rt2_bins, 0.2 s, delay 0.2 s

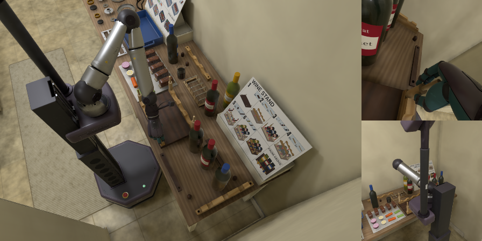R 289 -197 113, 1 -3 -100, -26 -97 3, 16, tips 14 29 124, 23 61 125, 6 60 125, -10 43 56, -22 41 51. Base. Camera 165 -731 1255, 20 44 -87, 89 -45 -2

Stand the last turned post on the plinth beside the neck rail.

0 128 128 128 128 128 128 185 128 125 128 128 132 128 128 132 128 128 128 128 128 128 128 128 128 128
